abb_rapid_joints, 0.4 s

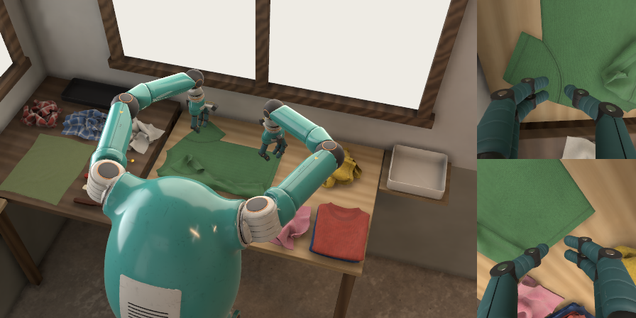R joints 98 51 -77 84 89 -82 94, 556 -144 846, 0 1 -100, 77 -64 0, 21, tips 0 -20 146, 12 19 147, -12 19 147. L joints 103 43 -86 57 101 -79 31, 626 167 842, -4 -4 -100, -100 7 4, 21, tips 0 20 145, 12 -19 146, -12 -19 147. Torso joints 430. Base. Camera -800 -470 2407, 63 21 -75, 30 -95 -2
T_ROB_R: MoveAbsJ [97.6,50.7,-77.0,84.5,89.0,-81.8,94.5], vmax, fine, tool0;
T_ROB_R: g_MoveTo 21.4;
T_ROB_R: Set_thumb [0.0,-19.8,145.7];
T_ROB_R: Set_index [11.5,18.7,146.5];
T_ROB_R: Set_middle [-11.5,18.6,146.6];
T_ROB_L: MoveAbsJ [102.9,42.6,-85.5,56.8,100.5,-79.5,31.0], vmax, fine, tool0;
T_ROB_L: g_MoveTo 21.5;
T_ROB_L: Set_thumb [0.0,19.8,145.4];
T_ROB_L: Set_index [11.5,-19.0,146.5];
T_ROB_L: Set_middle [-11.5,-18.5,146.8];
Set_torso [430.1];
Set_base [0.0,0.0,0.0];

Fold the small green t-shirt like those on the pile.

T_ROB_R: MoveAbsJ [97.4,50.5,-76.9,84.3,88.8,-81.8,96.6], vmax, fine, tool0;
T_ROB_R: g_MoveTo 21.7;
T_ROB_R: Set_thumb [0.0,-19.5,145.6];
T_ROB_R: Set_index [11.5,18.6,146.5];
T_ROB_R: Set_middle [-11.5,18.1,146.5];
T_ROB_L: MoveAbsJ [103.8,41.8,-86.0,56.0,98.6,-79.0,46.8], vmax, fine, tool0;
T_ROB_L: g_MoveTo 21.3;
T_ROB_L: Set_thumb [0.0,19.9,145.4];
T_ROB_L: Set_index [11.5,-18.3,146.5];
T_ROB_L: Set_middle [-11.5,-18.7,146.8];
Set_base [0.1,-0.2,0.0];
